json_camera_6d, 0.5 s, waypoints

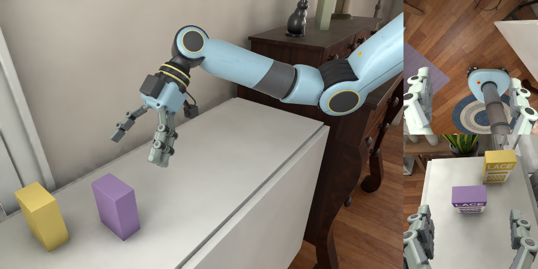R -127 32 530, -45 88 -12, -76 -31 57, 104. L -68 253 85, 1 87 50, -8 -50 86, 104. Camera 1304, -1 -87 -50
{"right": {"position": [-0.127, 0.032, 0.530], "rotation": [-0.467, -0.354, -0.811, -0.759, -0.311, 0.572], "gripper": 0.104}, "left": {"position": [-0.068, 0.253, 0.085], "rotation": [-0.997, 0.050, -0.060, -0.077, -0.498, 0.864], "gripper": 0.104}}

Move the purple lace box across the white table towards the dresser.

{"right": {"position": [-0.165, 0.119, 0.522], "rotation": [-0.470, -0.361, -0.805, -0.751, -0.316, 0.580], "gripper": 0.104}, "left": {"position": [-0.069, 0.254, 0.085], "rotation": [-0.997, 0.050, -0.060, -0.076, -0.498, 0.864], "gripper": 0.104}}
